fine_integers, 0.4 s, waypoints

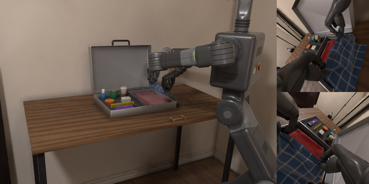R 549 -192 111, 0 0 -100, 44 90 0, 0, tips 14 38 125, 24 49 125, 7 53 126, -10 43 56, -22 42 51. L 393 -101 111, 0 0 -100, -92 -40 0, 0, tips 15 -40 125, 23 -54 125, 6 -53 125, -10 -43 56, -22 -42 51. Base. Camera -260 1251 560, 52 -80 -30, -83 -55 4
54916,-19155,11108,7073,30602,42,0,1420,3799,12540,2443,4922,12541,691,5281,12613,-1018,4317,5583,-2201,4192,5075,39289,-10136,11118,-26271,17201,-31,0,1513,-3995,12480,2328,-5434,12509,650,-5272,12545,-983,-4296,5588,-2194,-4193,5097,0,0,0

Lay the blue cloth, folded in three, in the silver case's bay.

58170,-13455,8123,7068,30563,45,52,1640,5904,11756,2111,4022,12147,570,4308,12118,-1071,4279,5562,-2158,4177,5102,42554,-4482,8122,-27455,15273,29,0,1686,-5746,11833,2246,-4868,12308,557,-4387,12114,-994,-4321,5578,-2123,-4113,5157,1,2,3
